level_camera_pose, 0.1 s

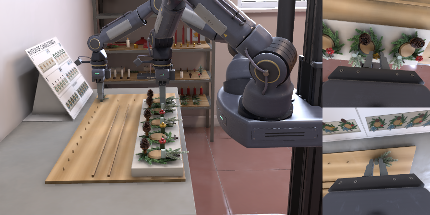R -263 425 1605, 0 100 0, 0 0 100, 16. L -3 388 1380, 0 100 -1, 0 1 100, 19. Base. Camera 459, -1 29 96, 100 2 0
R434606651500600500500500600016 L499597595500600499500501600019 B500500500

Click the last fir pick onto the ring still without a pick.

R434606651499600500500500600008 L499597595500600499500501600010
